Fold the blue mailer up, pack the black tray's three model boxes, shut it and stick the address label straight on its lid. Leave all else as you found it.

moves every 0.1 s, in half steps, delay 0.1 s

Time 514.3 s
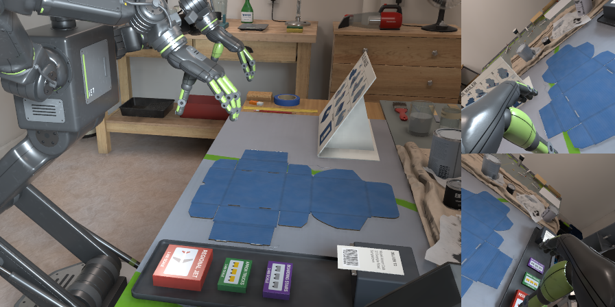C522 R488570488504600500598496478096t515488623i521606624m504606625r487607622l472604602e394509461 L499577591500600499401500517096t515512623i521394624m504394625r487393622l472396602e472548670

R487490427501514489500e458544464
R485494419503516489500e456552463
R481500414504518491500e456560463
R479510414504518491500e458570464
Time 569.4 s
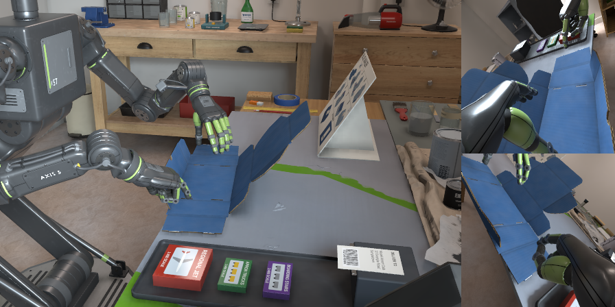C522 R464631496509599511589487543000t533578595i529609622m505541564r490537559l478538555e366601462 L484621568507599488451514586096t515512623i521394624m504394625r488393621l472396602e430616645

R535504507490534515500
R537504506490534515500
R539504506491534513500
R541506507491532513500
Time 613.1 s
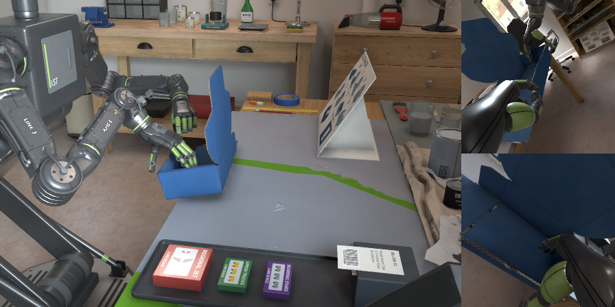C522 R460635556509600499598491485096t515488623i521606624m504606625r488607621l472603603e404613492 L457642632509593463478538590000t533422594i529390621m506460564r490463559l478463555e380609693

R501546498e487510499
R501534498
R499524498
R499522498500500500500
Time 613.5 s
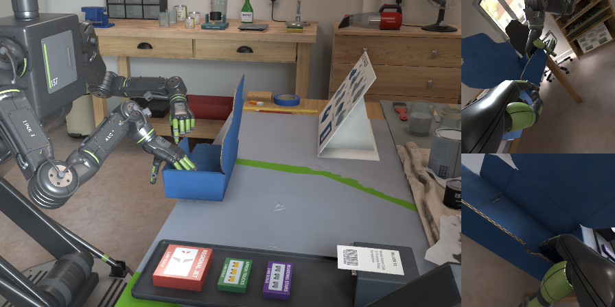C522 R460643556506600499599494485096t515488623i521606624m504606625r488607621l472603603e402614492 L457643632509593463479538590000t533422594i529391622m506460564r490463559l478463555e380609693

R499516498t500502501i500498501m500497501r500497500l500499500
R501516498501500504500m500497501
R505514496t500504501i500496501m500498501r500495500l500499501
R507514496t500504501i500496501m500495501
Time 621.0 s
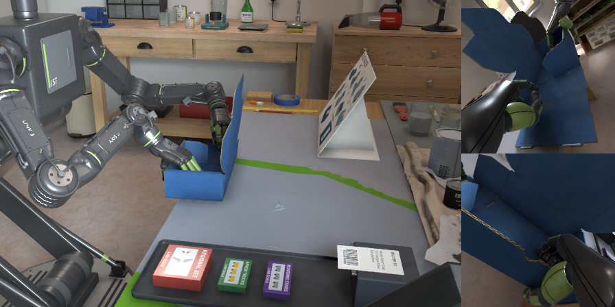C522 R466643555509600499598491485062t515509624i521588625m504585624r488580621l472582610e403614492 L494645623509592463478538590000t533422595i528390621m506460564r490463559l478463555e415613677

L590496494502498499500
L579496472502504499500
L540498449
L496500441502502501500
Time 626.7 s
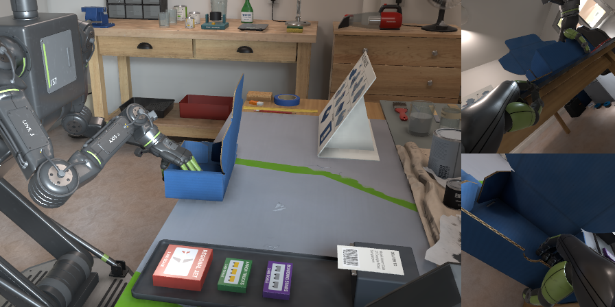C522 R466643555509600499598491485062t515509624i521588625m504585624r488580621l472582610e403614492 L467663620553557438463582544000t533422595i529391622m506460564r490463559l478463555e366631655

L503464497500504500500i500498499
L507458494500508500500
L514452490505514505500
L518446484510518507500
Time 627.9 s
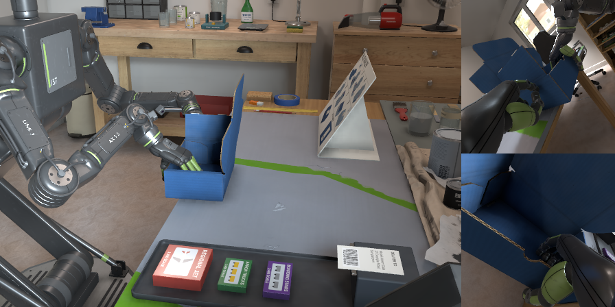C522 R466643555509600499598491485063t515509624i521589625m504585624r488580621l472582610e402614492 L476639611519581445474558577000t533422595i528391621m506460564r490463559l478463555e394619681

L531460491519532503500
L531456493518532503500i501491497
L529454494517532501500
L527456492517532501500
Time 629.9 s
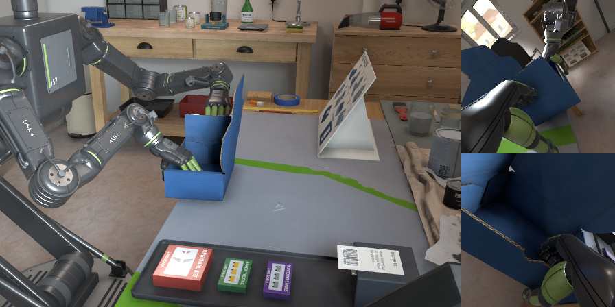C522 R466643555509600499598491485063t515509624i521588625m504585624r488580621l472582610e402614492 L485626610498593462506538592095t516509624i522397625m504401626r488398623l472402606e424606676

Li500495498m500496500
Li501496499m500498500
hold
hold
hold
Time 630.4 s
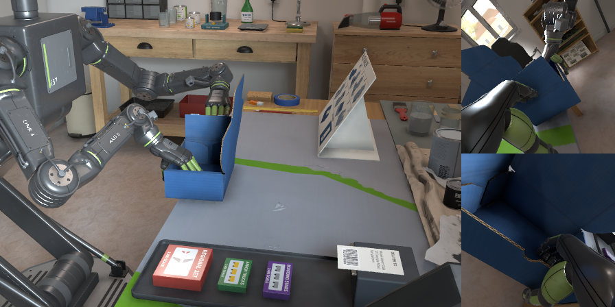C522 R466643555509600499598491485063t515509624i521588625m504585624r488580621l472582610e402614492 L485626610498593462506538592096t516512623i521396625m504394625r488393622l473398604e424606677

hold
Li500497499
hold
Li501496499
hold
hold
hold
Li500497499
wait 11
Li500499499
hold
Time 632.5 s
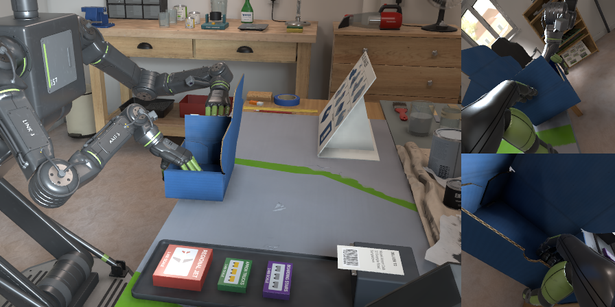C522 R466643555509600499598491485063t515509624i521588625m504585624r488580621l472582610e402614492 L485626610498593462506538592096t515512623i521394624m504393625r488393622l472397603e424606677

Li500499500
Li499502501
L501498496500502500500t500496502i499505502m500505500r500505500l500502501
L494490485498508501500i500505502
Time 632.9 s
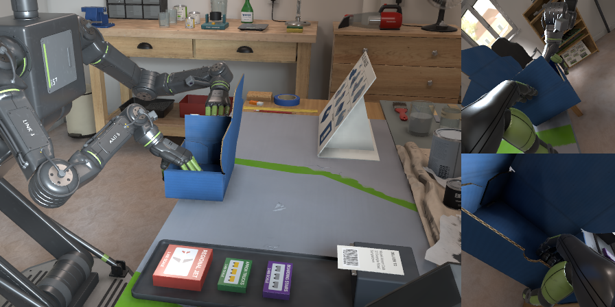C522 R466643555509600499598491485063t515509624i521588625m504585624r488580621l472582610e402614492 L485626610498593462506538592096t515512623i521395624m504394625r488394622l472397603e424606677

L489482474494514502500t500494501i500506501m500505500l500503502
L489484470494510500500t500495501i501501500m499500500r500503500
L494494472494506500500t500488502i500502500m500501500r500505500l500501501
L495502474496502501500t500476502i500507500m500503500l500502501
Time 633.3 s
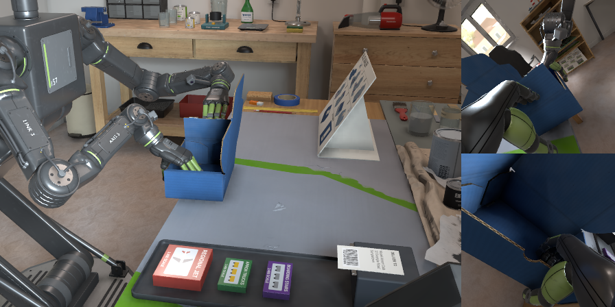C522 R466643555509600499598491485062t515509624i521588625m504585624r488580621l472582610e402614492 L483623606495591459512541590086t515505625i521405627m504402625r488400622l472401605e426606674

L497504476496500501500t500473500i500508500m500504500r500503500
L497506476t501470497i500512499m500505500r500503500l500502501
L497508476498500501500t501479495i500509497m500505500r500505500l500504502
L497512476t499520499i501492496m500502500r500506500l500505502
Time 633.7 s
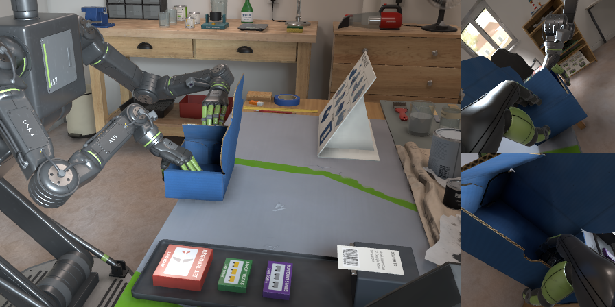C522 R466643555509600499598491485063t515509624i521588625m504585624r488580621l472582610e402614492 L483623602495590456512544589041t516472624i520420629m504410625r488405622l473404607e426608672

L496514478t499526501i501490498m500502501r500506500l500505502
L496514478504500501500i501491499
L497512476508500500500t500504499i500497499m500504500r500505500l500504501
L498510480508500500500t500499500
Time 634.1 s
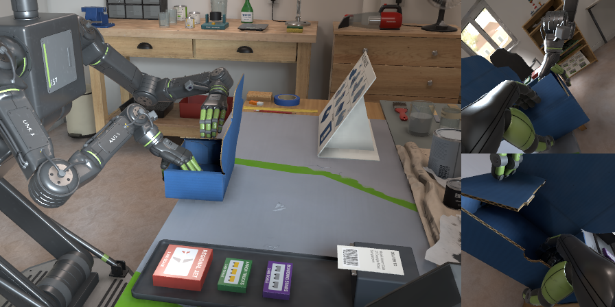C522 R466643555509600499598491485062t515509624i521588625m504585624r488580621l472582610e402614492 L482625598494590457512544589063t515493625i521413625m504416625r488412622l472410609e426609670

L498510484t500496500i500505500m500502501r500504500l500504500
L498510486500500500500t500493500m500501501r500503500l500503500
L499510488496500501500t501485499i500508500m500503500r500505500l500505500
L499508490494500502500t501474495i500514499m500507499
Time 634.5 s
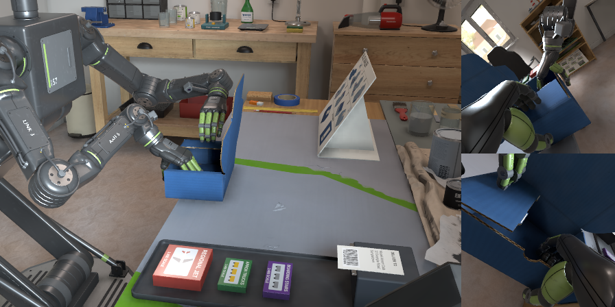C522 R466643555509600499598491485062t515509624i521588625m504585624r488580621l472582610e402614492 L482626595495590458512543590053t515487624i521418625m504420625r488417622l473415609e427609669

L500508492494500502500t502473494i500516498m500509499r499505500l500505500
L500508492494500502500t501483496
L500508492496500501500t499512504i500498501m500498502r500506500l500504500
L499510488t498517504i500496501m500498502r500504500
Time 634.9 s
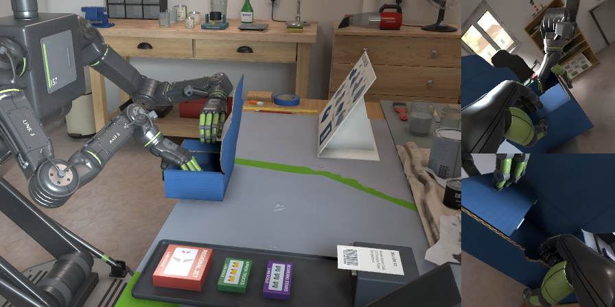C522 R466643555509600499598491485063t515509624i521588625m504585624r488580621l472582610e403614492 L482627593494588453512548587024t516468622i521430624m504428624r487423622l473422610e426611667

L498514484504500499500t498517503i500497501m500499501r500504500l500503500
L499514482516500498500t499506501m500501501
L499514482528500496500t500498499i500499500m500500501r500503500l500504500
L498516486536500496500t501490499i500502500m500501500r500504500l500505500
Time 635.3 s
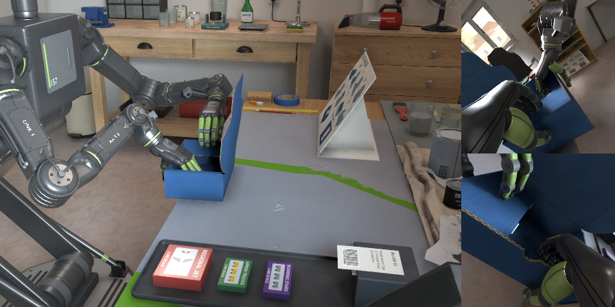C522 R466643555509600499598491485063t515509624i521588625m504585624r488580621l472582610e403614492 L481629590495592462513539591041t514482625i521426625m504426626r487428622l472425610e428610666

L499518488540500495500t501489498i500503499m500502499
L499520490538500496500
L498522492534500497500i500502500
L498524494532500495500r500501499
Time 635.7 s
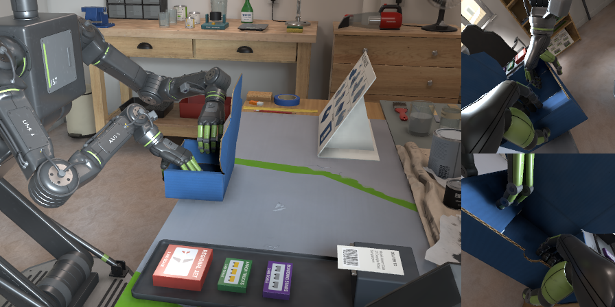C522 R466643555509600499598491485063t515509624i521588625m504585624r488580621l472582610e403614492 L481632590499599488513512598034t515478624i521429625m504427625r487431622l472429610e433606664

L499524496526500497500t501492499m500501500r500502499
L501520496516502498500t501491499i500503500
L501516496506504500500t501490498i500504499m500501500
L499512496500504500500t500489498m500502500l500501500
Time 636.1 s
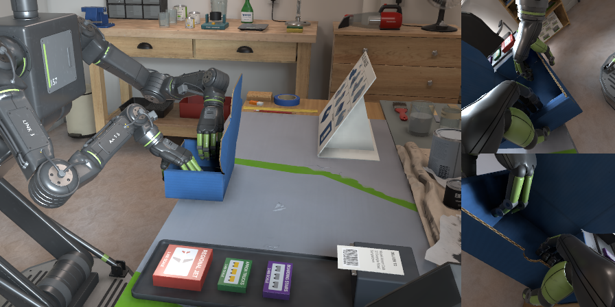C522 R466643555509600499598491485063t515509624i521588625m504585624r488580621l472582610e403614492 L481636590501600501515499599032t515476624i521430625m504428625r487432621l472429610e435605662

L499512496500506500500t500491499
L498514494500506500500t500497500i500500501m500499500
L498514494499506502500t500502500i500497501m500497500r500498500l500498500
L498512494t500503500i500496501m500497500r500497500l500496500
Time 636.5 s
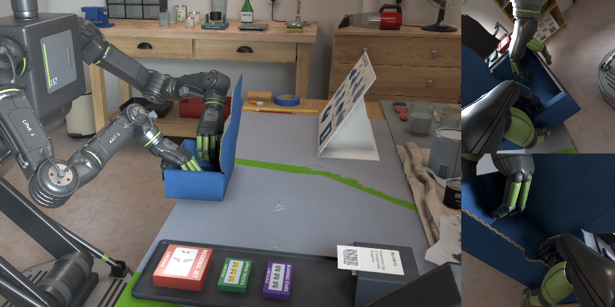C522 R466643555509600499598491485062t515509624i521588625m504585624r488580621l472582610e403614492 L481637590501600501518499598033t515477624i521430625m504429625r487432621l472430610e436605661

L501508498500504500500t500499500i500500499m500501500r500499500l500499500
L500504500500502500500i500502500r500501500
L501502504t500499500i499500500m500503501r500500501
Lt501487498i500505500m500501500r500501501l500502500
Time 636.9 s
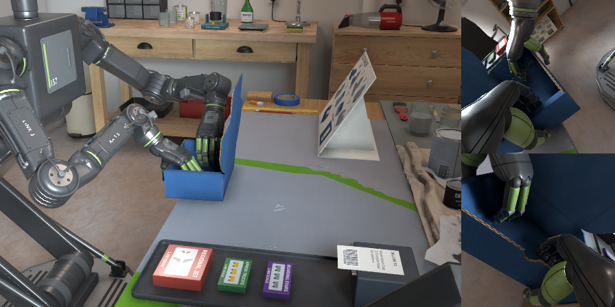C522 R466643555509600499598491485062t515509624i521588625m504585624r488580621l472582610e403614492 L481639590500600500520500598037t515480625i521427625m504428625r487431621l472428610e436605661

L501500504t502475493i500512497m500504498
L502500506t504464487i500518495m500508497
L501498502t504467487i499517495
L499496498t504469487i499517495m500507499r500503500l500503500
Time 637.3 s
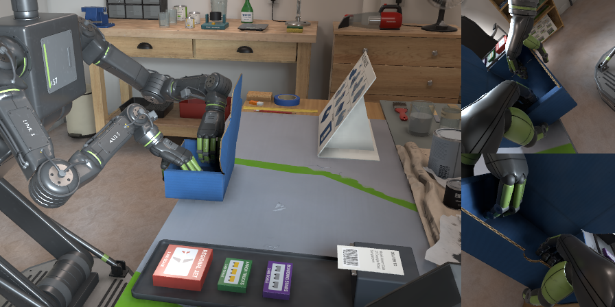C522 R466643555509600499598491485062t515509624i521588625m504584624r488580621l472582610e403614492 L482639592500600500520500598020t515469623i521434624m504434623r487432622l472430610e435605662

L499496496i499518495m500507499r500504500l500504500
L499496496t504470487i499518495r500504500l500504500
L499496498t504469486i499518494m501507498r500504500l501504500
Lt504469486i500517494m501506498r500504500l501504500
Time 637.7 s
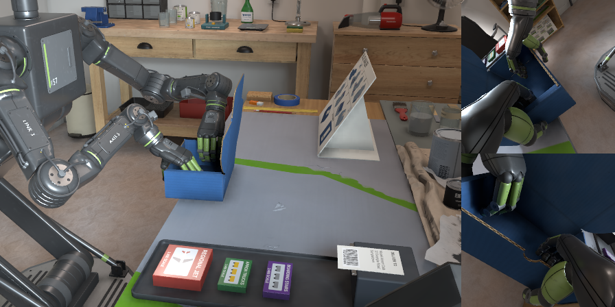C522 R466643555509600499598491485062t515509624i521588625m504585624r488580621l472582610e402614492 L482639593500600500520500598013t515466623i520438624m504438623r487436622l472434610e435605662

L500496494t505470486i500517494m500506498
L500494492r500503500l500503500
Lt504472487m500504500r500503500l500503500
Lt504471486i499514495
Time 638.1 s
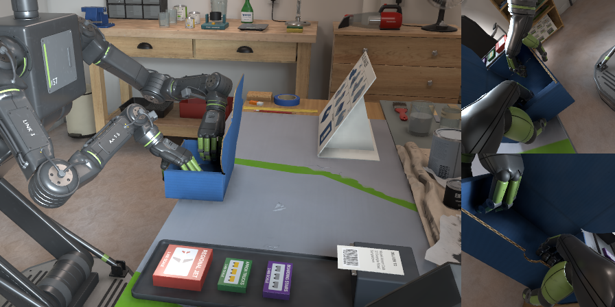C522 R466643555509600499598491484062t515509624i521588625m504584624r488580621l472582610e402614492 L482639593500600501520500598004t515461622i521442623m504442622r487440622l473438610e435605663

Li499515495m500505499r500502500l500502500
Lm500505498
Li500515494
hold
Lt503477490i500511495m500504498
Lt501492497i500504498m500501499
Lt500501500i499499500m500499500r500499500l500499500
Lt500503500i499497501m500496501r500496500l500496500
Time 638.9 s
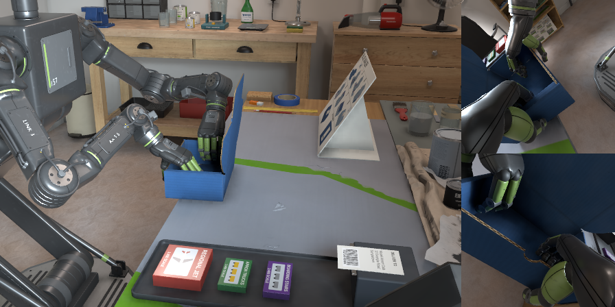C522 R466643555509600499598491485062t515509624i521588625m504584624r488580621l472582610e402614492 L482639593500600500520500598004t515462623i520443624m504443623r487443622l473441610e435605663

Lt500503500i499494501m500494501r500494500l500494500
Lt500507500i501492501m500493501r500491500l500490500
Lt500508500m500495501r500493500
Lt500507500m500496501l500496500
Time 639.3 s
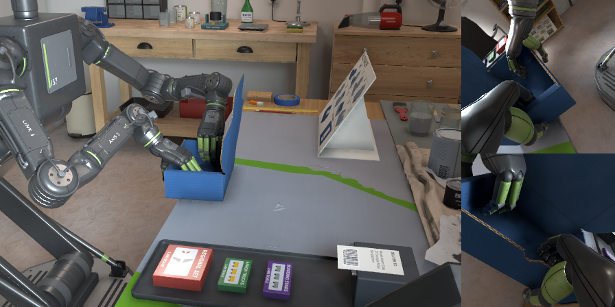C522 R466643555509600499598491485062t515509624i521588625m504585624r488580621l472582610e402614492 L482639592500600500520500598019t515470623i520435625m504436624r487435622l472432610e435605662

R493516498 L500496500t500505501i501496500m500495501r500496500l500497500
R495506497t500499500m500500501r500502500l500502500 L500484500t500502501
R495494497t500497500i500500501m500503501r499507500l501506500 L500468500t500503501i500495501m500495501r500496500l500496500
R496482495t500495500i500501500m500505501r500510500l501507500 L499460498i500497500
